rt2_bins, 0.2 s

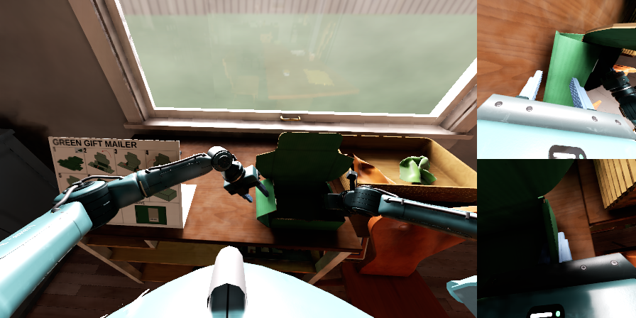R 460 -357 24, 55 -5 -83, -9 -100 1, 9. L 457 -85 82, -5 -58 -81, -8 -81 58, 55. Base. Camera 111 -3 573, 74 -3 -67, -4 -100 0

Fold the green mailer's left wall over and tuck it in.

0 128 128 128 128 128 128 255 126 107 125 134 128 128 128 128 128 128
